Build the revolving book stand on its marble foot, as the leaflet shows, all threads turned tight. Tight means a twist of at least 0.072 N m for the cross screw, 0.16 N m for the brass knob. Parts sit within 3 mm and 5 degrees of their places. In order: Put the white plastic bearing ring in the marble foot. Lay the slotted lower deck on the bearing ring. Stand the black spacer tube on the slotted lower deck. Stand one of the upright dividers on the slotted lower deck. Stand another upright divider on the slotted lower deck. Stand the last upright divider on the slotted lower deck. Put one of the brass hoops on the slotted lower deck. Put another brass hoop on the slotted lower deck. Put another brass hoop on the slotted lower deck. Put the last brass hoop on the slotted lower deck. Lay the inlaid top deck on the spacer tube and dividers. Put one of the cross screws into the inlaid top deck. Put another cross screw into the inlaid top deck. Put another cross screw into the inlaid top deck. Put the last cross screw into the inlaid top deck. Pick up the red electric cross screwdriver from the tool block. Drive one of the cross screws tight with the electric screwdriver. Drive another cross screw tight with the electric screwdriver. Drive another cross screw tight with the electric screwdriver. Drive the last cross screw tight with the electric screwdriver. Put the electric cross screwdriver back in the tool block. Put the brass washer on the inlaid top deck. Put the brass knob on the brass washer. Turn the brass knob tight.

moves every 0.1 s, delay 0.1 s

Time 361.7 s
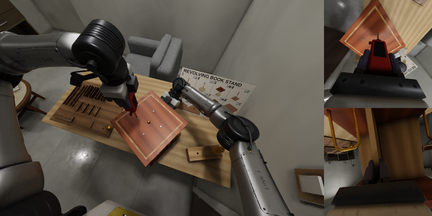C563 R499645316442557443570500429012e566598274 L472580299500600500512500599042e392549304 E517563

L500504500
hold
hold
hold
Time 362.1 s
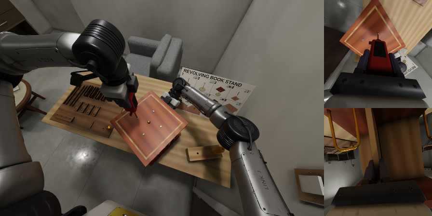C563 R499645316442557443570500429012e566598274 L472580299500600500512500599042e392549304 E517563

L500504500
hold
hold
hold
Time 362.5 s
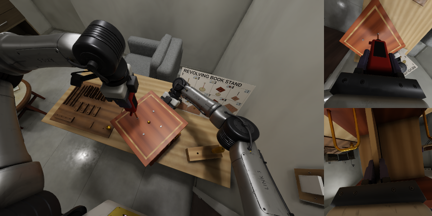C563 R499645316442557443570500429012e566598274 L472580299500600500512500599042e392549304 E517563

L500504500
L500504500500501500500
hold
hold
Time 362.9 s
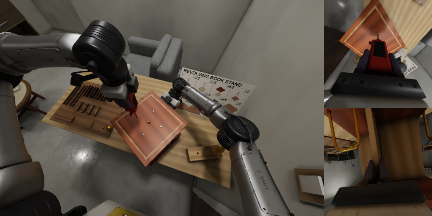C563 R499645316442557443570500428012e566598274 L472581299500600500512500599042e392549304 E517563

hold
hold
hold
hold
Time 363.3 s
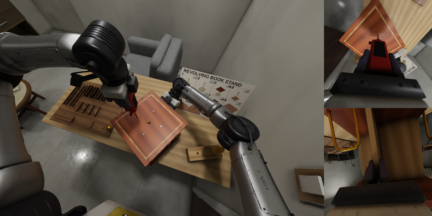C563 R499645316441557443570500428012e566598274 L472581299500600500511500599042e392549304 E517563

hold
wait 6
L500502499
L500499499500502500500
L499499500500498500500
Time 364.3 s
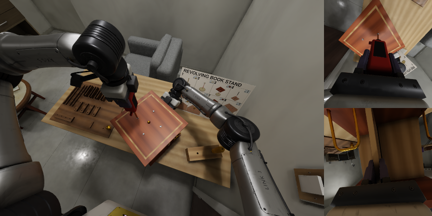C563 R499645316441557443570500428012e566598274 L472580299500600500510500599042e392549304 E517563

L499499500499493500500
L500498500499489500500
L500498500500486500500
L500498500500486500500
